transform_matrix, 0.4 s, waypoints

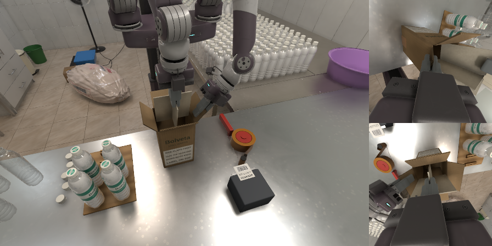R 527 -97 349, -10 -1 -100, -1 -100 1, 2. L 501 -9 255, 0 -63 -77, -1 -77 63, 7. Base. Camera 952 -189 690, -68 19 -71, 28 96 -1
right matrix: 0.995 -0.006 -0.095 0.527 -0.007 -1.000 -0.007 -0.097 -0.095 0.008 -0.995 0.349; gripper: 0.002
left matrix: 1.000 -0.006 -0.002 0.501 -0.006 -0.773 -0.634 -0.009 0.002 0.634 -0.773 0.255; gripper: 0.007
base: 0.000 0.000 0.000

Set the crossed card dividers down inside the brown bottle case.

right matrix: 0.998 -0.008 -0.066 0.524 -0.008 -1.000 -0.013 -0.096 -0.066 0.013 -0.998 0.352; gripper: 0.000
left matrix: 1.000 -0.006 0.001 0.501 -0.005 -0.772 -0.636 -0.009 0.004 0.636 -0.772 0.253; gripper: 0.000
